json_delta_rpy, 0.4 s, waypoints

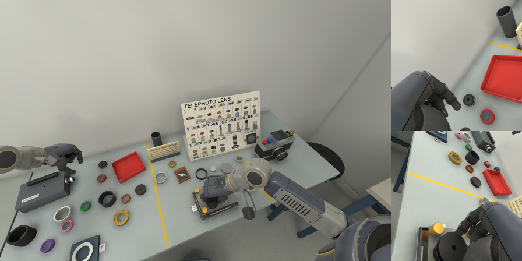R 338 -97 92, 0 0 -100, 23 97 0, 23, tips 15 20 124, 15 72 125, 6 45 63, -10 42 56, -22 42 51. L 483 399 192, 0 0 -100, -99 17 0, 16, tips 15 -25 125, 15 -68 126, 6 -43 74, -10 -40 66, -22 -39 59. Base. Camera 114 -8 702, 70 -8 -71, -11 -99 0

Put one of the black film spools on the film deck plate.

{"right": {"position": {"x": 0.7, "y": -0.2, "z": -7.6}, "grip": 0.08, "thumb": {"thumb_x": 1.3, "thumb_y": 15.6, "thumb_z": -3.1}, "index": {"index_x": 2.5, "index_y": -15.8, "index_z": -4.1}, "middle": {"middle_x": 0.0, "middle_y": 0.0, "middle_z": -0.1}, "ring": {"ring_x": -0.5, "ring_y": -0.5, "ring_z": 0.5}, "little": {"little_x": 0.7, "little_y": -0.9, "little_z": 0.7}}, "left": {"position": {"x": -0.3, "y": -0.2, "z": 0.3}, "grip": 0.16, "thumb": {"thumb_x": 0.2, "thumb_y": 0.4, "thumb_z": -0.4}, "index": {"index_x": -0.6, "index_y": 0.0, "index_z": 0.1}, "middle": {"middle_x": -0.1, "middle_y": -0.1, "middle_z": 0.2}, "ring": {"ring_x": 0.0, "ring_y": -0.1, "ring_z": -0.1}, "little": {"little_x": 0.6, "little_y": 0.2, "little_z": -0.9}}}
